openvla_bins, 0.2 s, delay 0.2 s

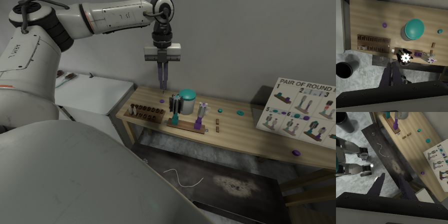R 437 136 215, -16 49 86, 84 -39 38, 51. L -21 -121 526, -1 70 72, 100 1 0, 6. Base. Head 38 46. Camera 577, 0 -70 -72

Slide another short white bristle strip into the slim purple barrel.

128 128 128 128 128 128 101 167 138 120 128 120 120 1 128 128 128 128 128
